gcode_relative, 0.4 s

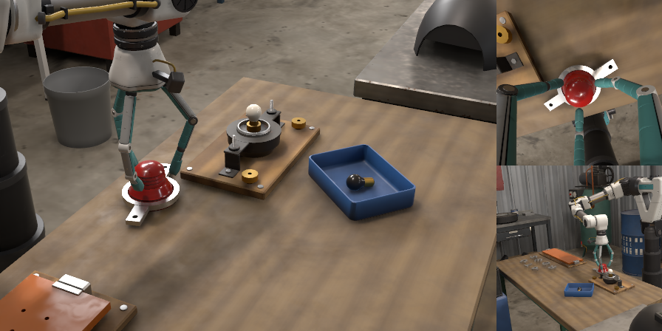R 400 -66 47, 0 0 -100, -79 -61 0, 60, tips 0 -37 199, 31 18 199, -31 18 200. Camera 892 -820 577, -34 79 -51, 92 39 -1

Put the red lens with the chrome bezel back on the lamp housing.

G91 G1 X0.0 Y0.0 Z0.0 A0.0 B0.0 C0.0 S30.0
M100 (thumb) 0.0 12.5 -0.2
M100 (index) -11.5 -7.2 0.5
M100 (middle) 11.7 -7.1 0.5
